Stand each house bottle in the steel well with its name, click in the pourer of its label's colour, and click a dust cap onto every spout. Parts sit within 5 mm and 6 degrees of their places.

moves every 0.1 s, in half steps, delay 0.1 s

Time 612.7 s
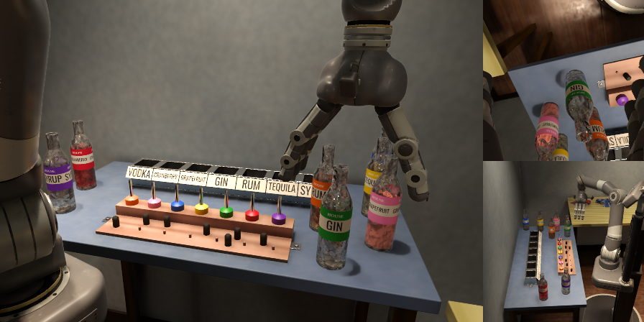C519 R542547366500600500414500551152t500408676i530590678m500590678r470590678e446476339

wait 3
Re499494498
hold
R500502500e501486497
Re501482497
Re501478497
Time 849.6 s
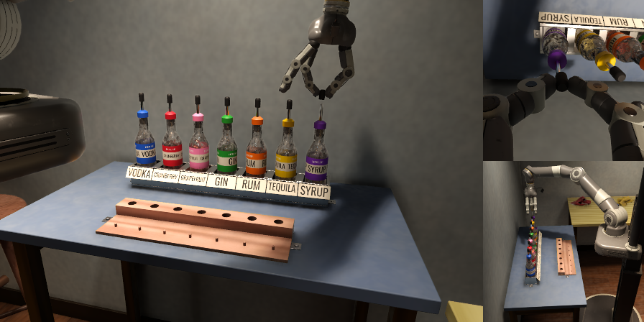C519 R554527468492600502403492523010t500481675i530595676m500514678r470594676e494451393

R499498498
hold
hold
R502510499501500502500t500511496i500502499m500484494r500503499
R502520499502500506500t500522490i500506497m500469483r500507497
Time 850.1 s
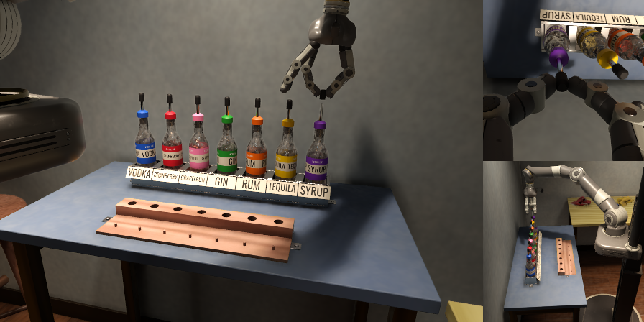C519 R554527468493600502403492524010t500481675i530595676m500514678r470594676e494451393

R500528500t500533482i500505498m500454469r500505498
R500528500t500533482i500501500m500453468r500501499e510516493
R498526501i500497501r500497501
R500528500t500530483
R500530500i500497501r500497501
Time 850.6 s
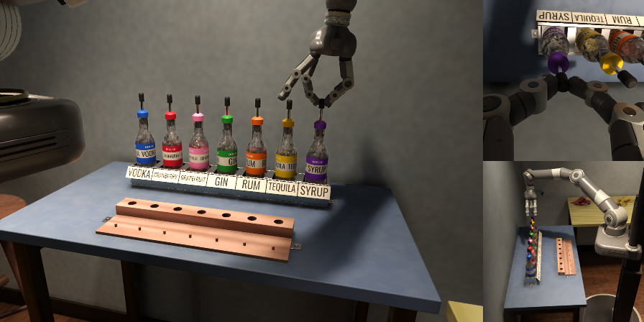C519 R554534468490599503403490524007t500483674i530599675m500513678r470598675e496455392

R499530498t500530484i500498501m500451467r500498501
R500530500t500531483m500450465
R498530501
hold
hold
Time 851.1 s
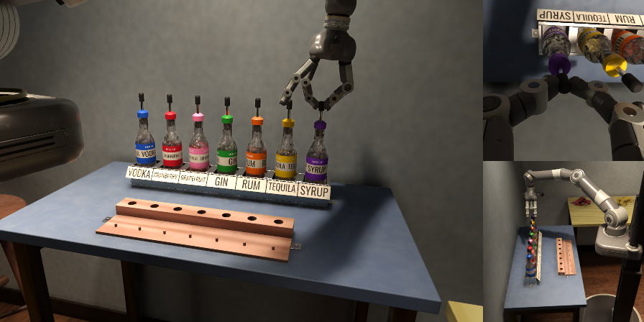C519 R554535468491600504403490524006t500485673i530595676m500514677r470595676e497456392

R498504501
R500484500
R501482502
hold
R497490499
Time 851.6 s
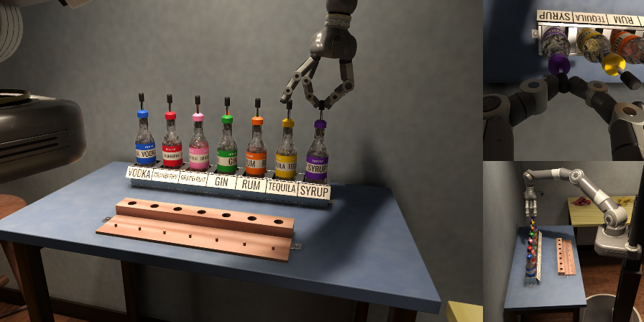C519 R554534469490599503403490524006t500484673i530595676m500514678r470595676e496455392

hold
hold
hold
hold
hold
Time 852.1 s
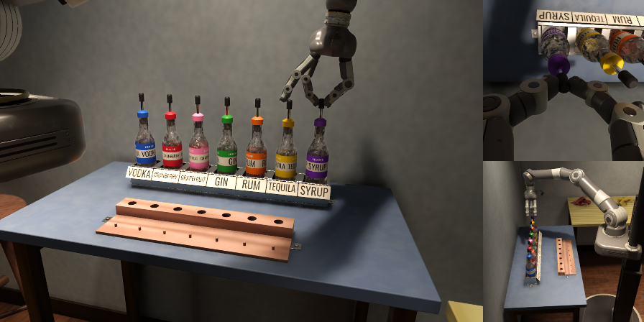C519 R554533468490599503403490524006t500484673i530595676m500514678r470595676e496455392

hold
hold
hold
R500504500t500518492m500469484
R500510500t500502499m500496499
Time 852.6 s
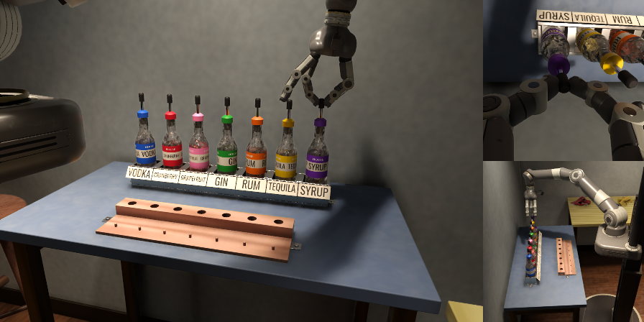C519 R554533468490599503403490524006t500484673i530595676m500514678r470595676e496455392

R499506498t500499500m500501500
Rt500498500m500502500
Rt500497499m500502499
R500496500t500493500i500507497m500509499r500507497
R499482496t500481501i500516491m500518499r500516491
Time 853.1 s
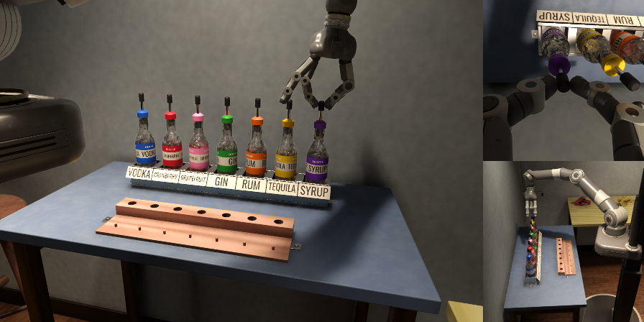C519 R554534468490599503403490524013t500481674i530595676m500517678r470595676e496455392

R496468489t500470501i500517491m500523500r500517490
R489460464499500496500t500477501i500516490m500517500r500516490
R481456439498500494500t500490500i500515489r500513491
R476450419498500494500i500511491m500503500r500510492e478424417
R474448412498500494500t500502500i500508493r500508494e470426413
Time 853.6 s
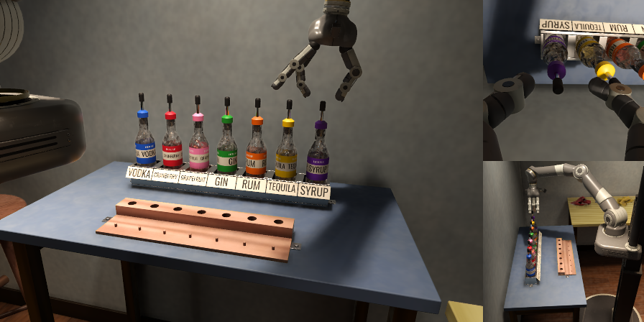C519 R552526461493600502403492524061t500455675i530616664m500540678r470616664e494445384

R475450409498500492500r500505496e460428420
R477454413496500493500i500502498e455436430
R482462430497500497500e463452449
R489476451497500499500r500502498
R497490476r500504496
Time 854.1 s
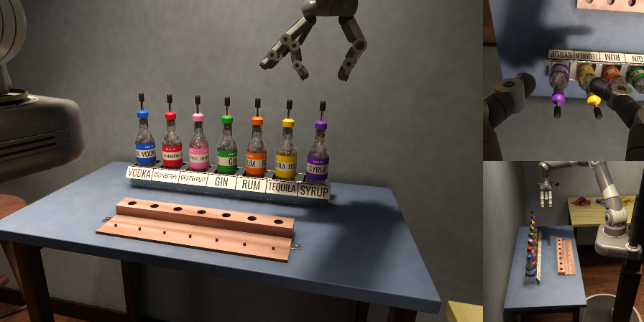C519 R546513438500600501403500524060t500457675i530624657m500540678r470622660e483426363

Rr500504496
R500498500
Rr500504496
hold
hold
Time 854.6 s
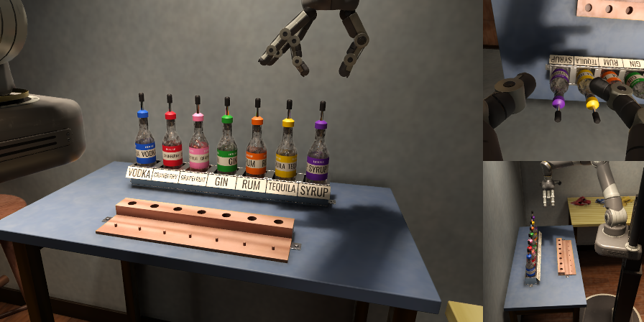C519 R545512434500600500403500524060t500457675i530624657m500540678r470622660e481424361

hold
hold
R500500500
hold
hold
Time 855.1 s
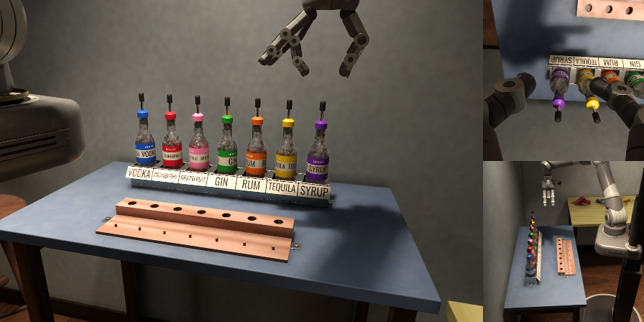C519 R545512434500600500403500524060t500457675i530624657m500540678r470622660e481424361

hold
R500500500
done
